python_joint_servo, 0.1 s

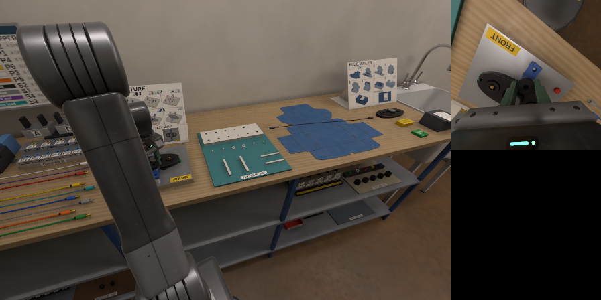R joints -4 32 89 0 59 155, 533 -36 93, 0 0 -100, -48 88 0, 35. Torso joints 454. Camera -92 -38 627, 69 -35 -63, -45 -89 0
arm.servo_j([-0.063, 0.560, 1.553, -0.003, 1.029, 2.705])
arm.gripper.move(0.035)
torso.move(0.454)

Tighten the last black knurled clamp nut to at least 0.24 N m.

arm.servo_j([-0.062, 0.560, 1.552, -0.003, 1.032, 2.919])
arm.gripper.move(0.050)
